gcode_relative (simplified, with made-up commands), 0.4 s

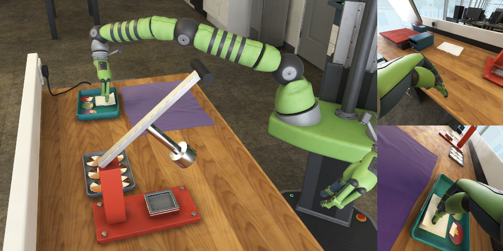R 318 -904 902, -1 -8 -100, 77 63 -6, 11, tips 16 21 147, 15 60 144, 7 33 81. L 662 29 1019, 5 -57 -82, -100 -9 0, 8, tips 16 -24 147, 15 -61 144, 6 -34 83. Camera 1420 60 1634, -76 -40 -52, -47 88 0

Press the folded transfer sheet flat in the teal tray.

T1 G91 G1 X-11.9 Y6.4 Z14.6 A0.8 B0.8 C0.0 S11.8
T1 M100 (thumb) 0.5 1.1 0.2
T2 G91 G1 X0.0 Y0.0 Z0.0 A0.0 B0.0 C0.0 S7.6
